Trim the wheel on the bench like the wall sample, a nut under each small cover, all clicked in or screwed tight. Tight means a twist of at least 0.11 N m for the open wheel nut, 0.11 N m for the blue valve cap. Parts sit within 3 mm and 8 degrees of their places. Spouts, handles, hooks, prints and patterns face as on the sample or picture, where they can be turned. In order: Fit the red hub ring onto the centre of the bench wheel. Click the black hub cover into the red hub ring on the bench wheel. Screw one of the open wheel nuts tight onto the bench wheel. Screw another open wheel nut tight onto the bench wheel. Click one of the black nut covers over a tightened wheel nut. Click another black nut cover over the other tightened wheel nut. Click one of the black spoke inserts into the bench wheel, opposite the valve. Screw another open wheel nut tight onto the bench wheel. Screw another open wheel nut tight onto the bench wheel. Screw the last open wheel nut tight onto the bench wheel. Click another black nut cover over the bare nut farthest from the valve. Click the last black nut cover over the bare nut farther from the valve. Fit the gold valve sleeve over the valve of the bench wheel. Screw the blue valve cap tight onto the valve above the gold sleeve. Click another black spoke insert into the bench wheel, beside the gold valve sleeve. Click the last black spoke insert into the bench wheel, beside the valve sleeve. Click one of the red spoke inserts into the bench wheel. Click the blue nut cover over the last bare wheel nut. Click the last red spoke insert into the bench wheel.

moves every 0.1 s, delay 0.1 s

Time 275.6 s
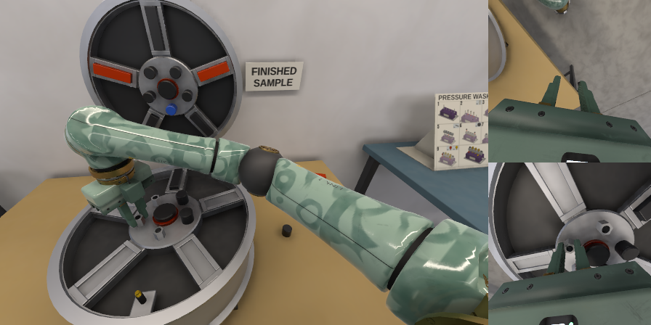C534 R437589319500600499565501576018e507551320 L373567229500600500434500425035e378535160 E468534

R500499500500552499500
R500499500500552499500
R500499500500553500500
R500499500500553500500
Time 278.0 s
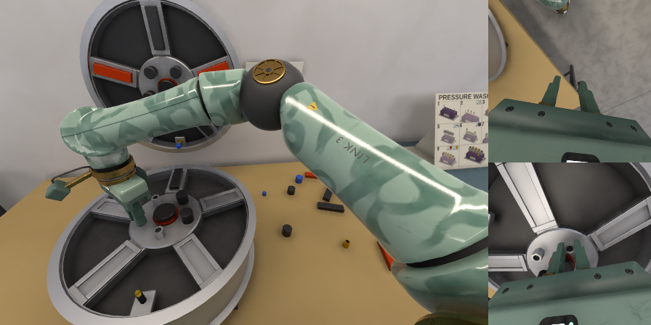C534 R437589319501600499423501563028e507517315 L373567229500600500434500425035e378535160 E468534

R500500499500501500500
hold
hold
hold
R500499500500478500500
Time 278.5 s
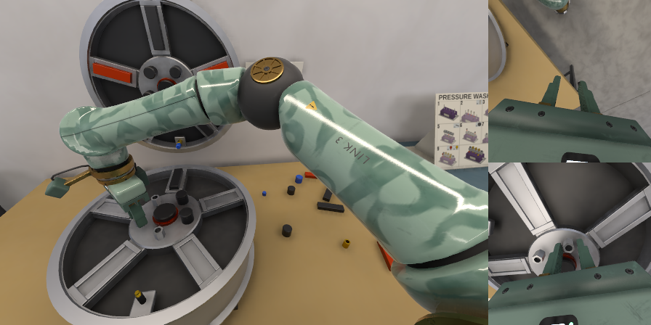C534 R437589319501600499423501564028e507516315 L373567228500600500434500425035e378535160 E468534

R500499500500455500500
R501500500500448500500
R501500500500448500500
R500500499500448500500
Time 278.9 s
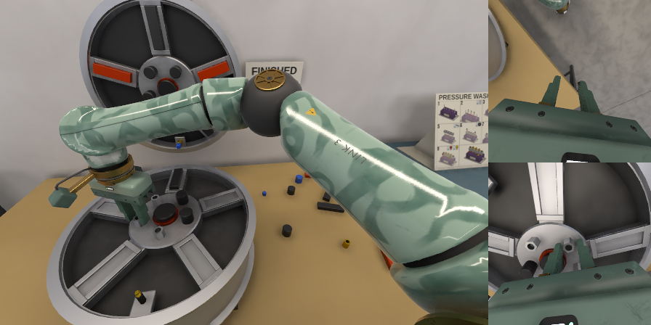C534 R437589319501600499400501506028e508523318 L373567228500600500433500425035e378535160 E468534

R500500499500448500500
R501500500500448500500e502512504
R501500500500448500500
R500499499500448500500
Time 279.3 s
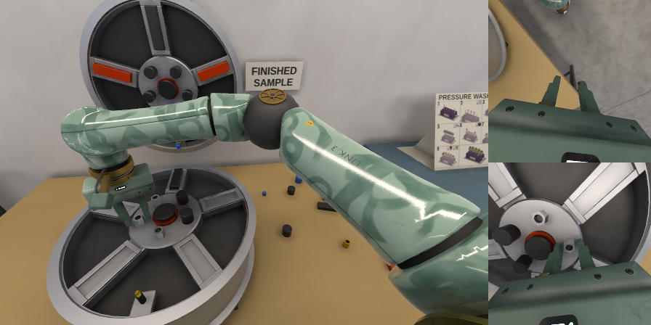C534 R437589319501600499426500432028e509530320 L373567229500600500433500425035e378535160 E468534

R500500499500447500500
R500500500500447500500
R501500500500448500500
R501499500500448500500
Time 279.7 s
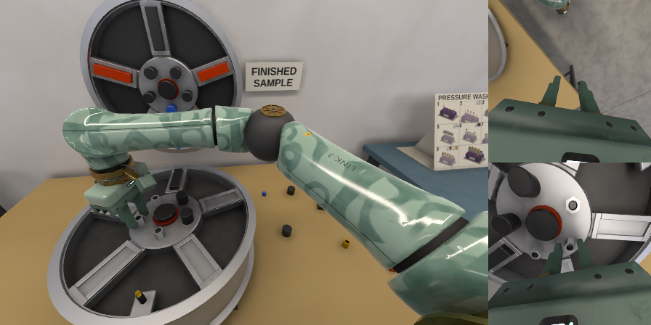C534 R437589319501600499499499400028e509537322 L373567229500600500433500425035e378535160 E468534

R500499499500448500500
R500500499500448500500
R501500499500448500500
R501500500500448500500
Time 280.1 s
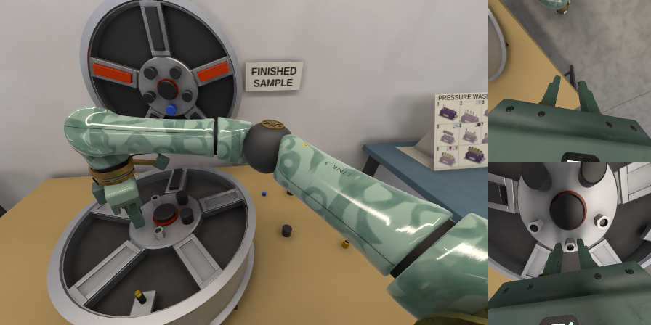C534 R437589319501600499571499430028e509543322 L373567229500600500434500425035e378535160 E468534

R500500500500448500500
R500500499500448500500
R500499499500448501500
R500499499500448501500
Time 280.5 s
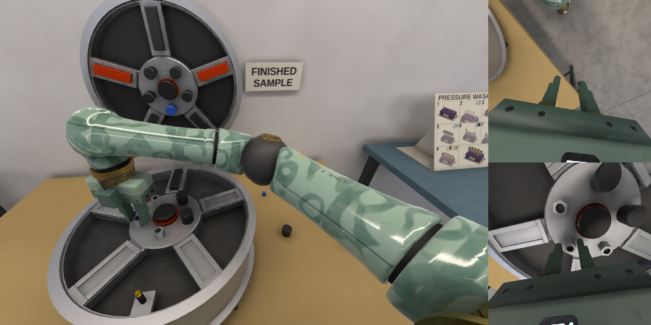C534 R437589319501600499600499502028e507549321 L373567229500600500434500425035e378535160 E468534

R501500500500447500500
R501500500500447500500
R500500499500448500500
R500500499500448500500e497507497
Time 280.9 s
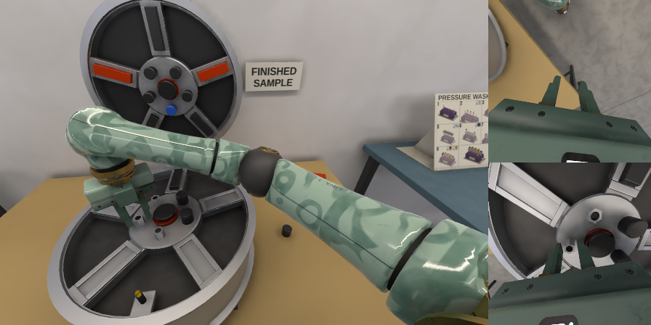C534 R437589319501600499567501574028e506555319 L373567229500600500434500425035e378535160 E468534

R501500500500452500500e500501500
R501499500500470501500
hold
R500500500500499500500
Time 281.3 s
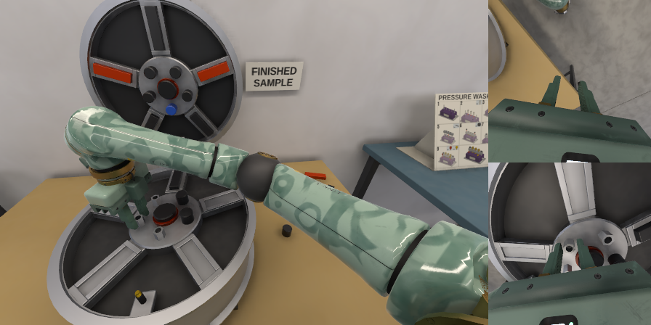C534 R437589319500600499517501599028e506555319 L373567229500600500433500425035e378535160 E468534

R500500500501500500472
hold
hold
hold
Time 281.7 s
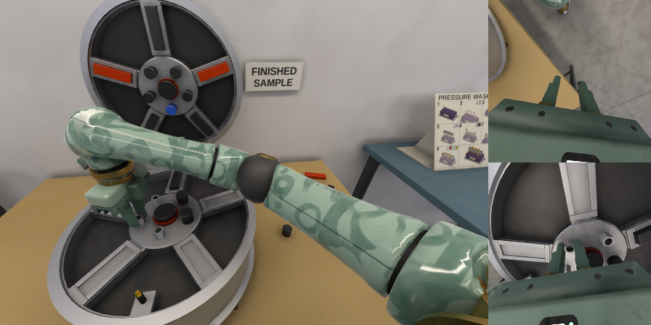C534 R437589319500600499517501599018e506556319 L373567229500600500434500425035e378535160 E468534

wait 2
R501499500500522500500
R501499500500544500500
R501499500500552499500
R501499500500552499500
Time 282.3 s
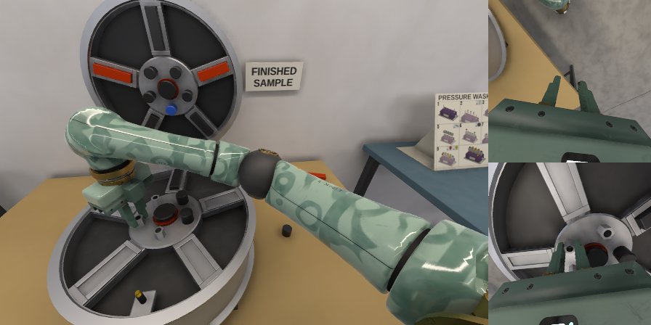C534 R437590319500600499556500583018e507551320 L373567229500600500434500425035e378535160 E468534

R501499500500552500500
R501499500500552500500
R500499500500552499500
R500499500500552500500
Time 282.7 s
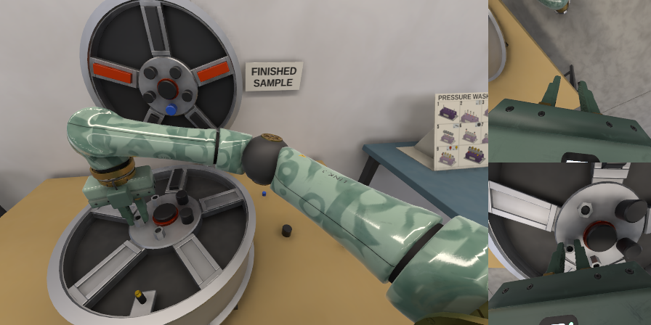C534 R437590319500600499598500517018e508544322 L373567229500600500433500425035e378535160 E468534

R500499500500551500500
R500499500500551500500
R500499500500552500500
R499499500500552500500
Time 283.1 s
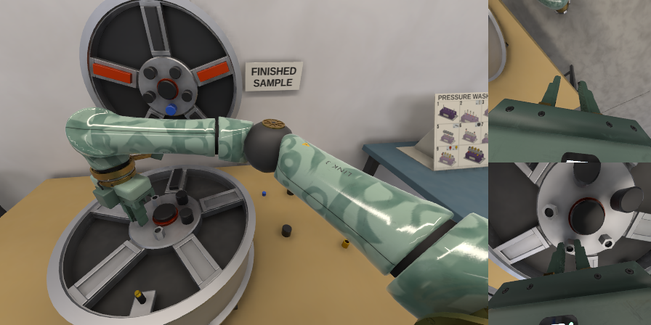C534 R437590319500600499582499442018e509538322 L373567229500600500434500425035e378535160 E468534

R499499500500551500500
R499499500500551500500
R499499500500552500500
R499499500500552500500
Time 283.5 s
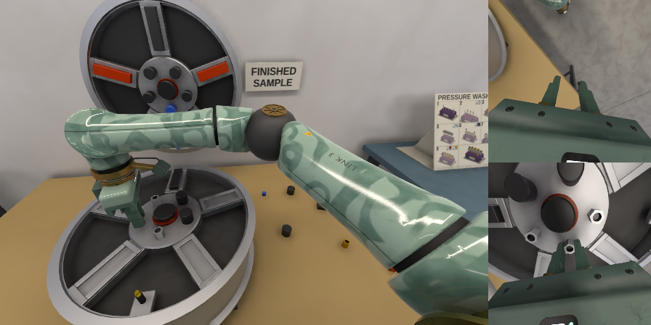C534 R437590319500600499516499401018e509532321 L373567229500600500434500425035e378535160 E468534

R499499501500551500500
R499499501500551500500
R499499501500552500500
R499499501500552500500
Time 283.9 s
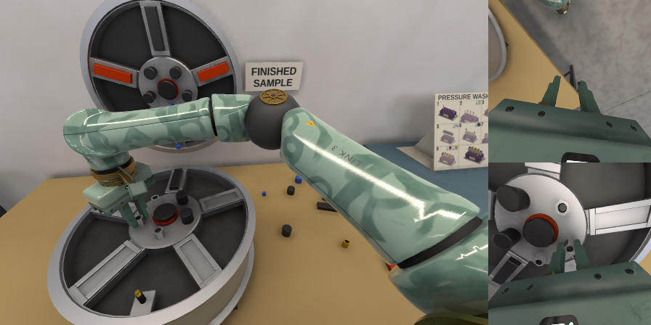C534 R437590319500600499441500419018e509525320 L373567229500600500434500425035e378535160 E468534

R499499501500551500500
R499499502500548500510
R499499502500530500500
hold
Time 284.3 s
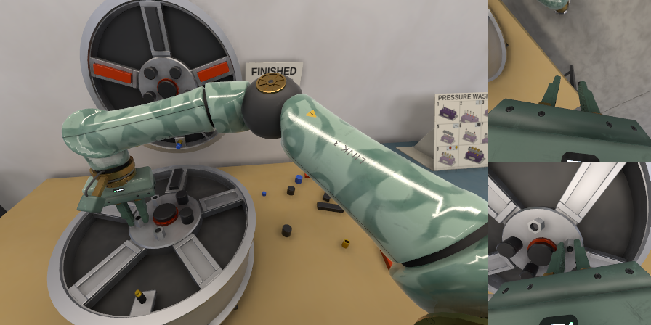C534 R437590319500600499402500479028e508521317 L373567229500600500434500425035e378535160 E468534

R500499499500501500500
hold
hold
hold
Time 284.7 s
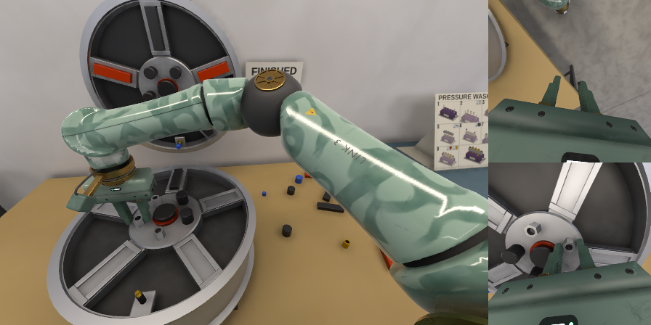C534 R437590319500600499402500483028e508520317 L373567229500600500434500425035e378535160 E468534

R501500500500480500500e500502501
R501500499500461500500
R500499499500455500500
R500500500500455500500
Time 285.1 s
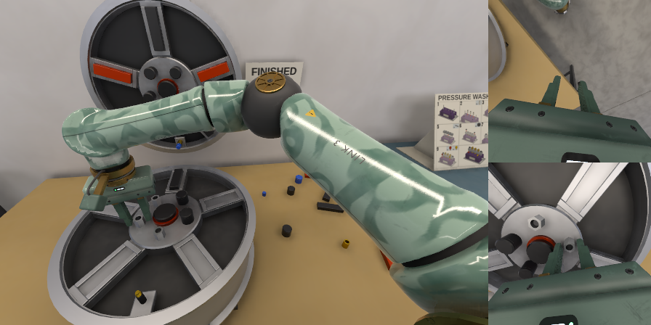C534 R437590319501600499415500447028e508524318 L373567229500600500433500425035e378535160 E468534

R500500501500455500500
R501500500500458500500
R501499499500474500500
hold
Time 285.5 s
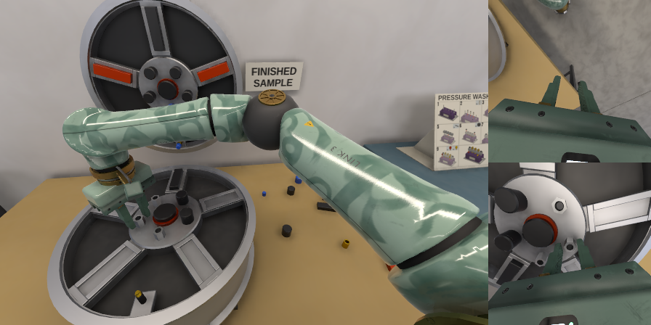C534 R437590319501600499463499407028e509529320 L373567229500600500434500425035e378535160 E468534

hold
R500500500500500500472
hold
hold
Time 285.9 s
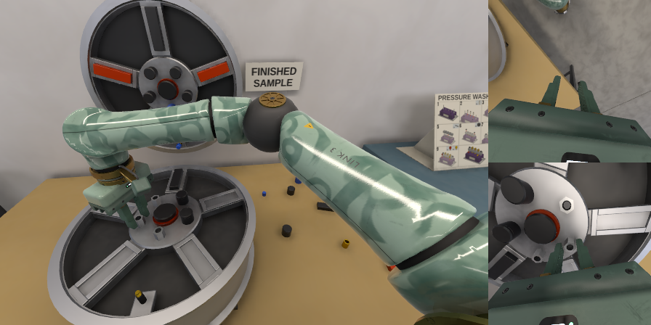C534 R437590319501600499467499406018e509529320 L373567229500600500434500425035e378535160 E468534

R501500500
R501500500501501500500
hold
hold
R501500500500514500500
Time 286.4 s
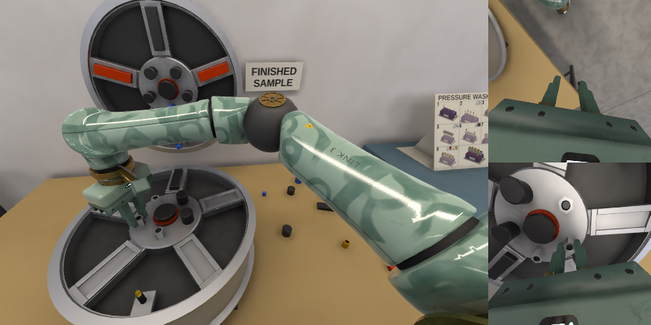C534 R437590319501600499466499406018e509529320 L373567229500600500434500425035e378535160 E468534

R501500500500528500500
R501500500501528500500
R501500500501523500500
R501500500500522500500
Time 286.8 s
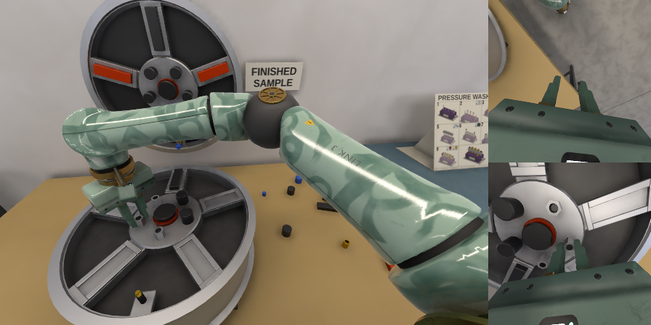C534 R437590319500600499436500423018e509526319 L373567229500600500433500425035e378535160 E468534

R501500500500521500500
R501500500500521500500
R501500500500520500500
R501500500500515500500
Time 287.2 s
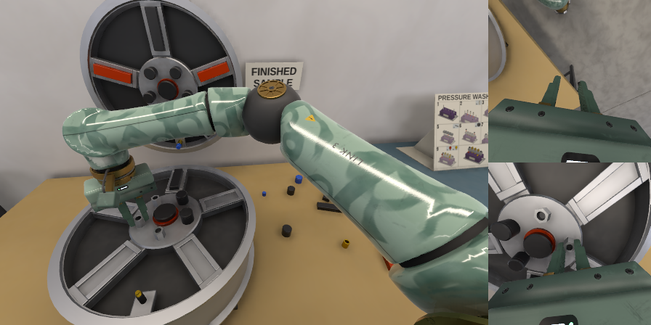C534 R437590319500600499415500447018e509523319 L373567229500600500434500425035e378535160 E468534

R500500500500510500500
R500499500500498500500
hold
hold
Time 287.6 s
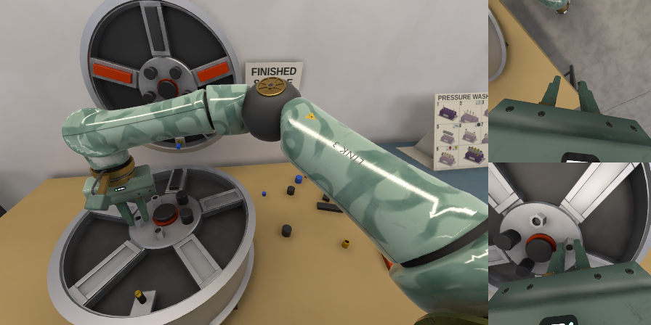C534 R437590319500600499412500452018e508523318 L373567229500600500433500425035e378535160 E468534

hold
hold
R501499500500500500510
R501499500500500500509
hold
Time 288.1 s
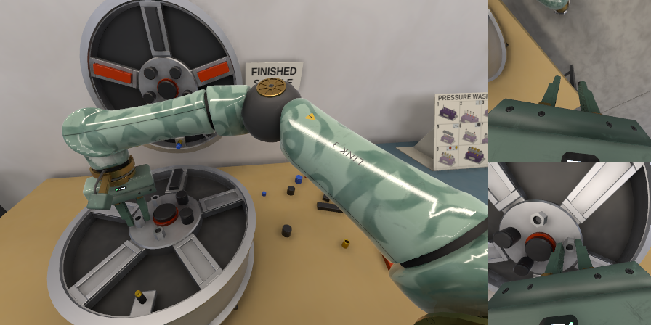C534 R437590319501600499412500452028e509523318 L373567229500600500434500425035e378535160 E468534

R500500499
R500497499
R501489500
R507482501
R523482504
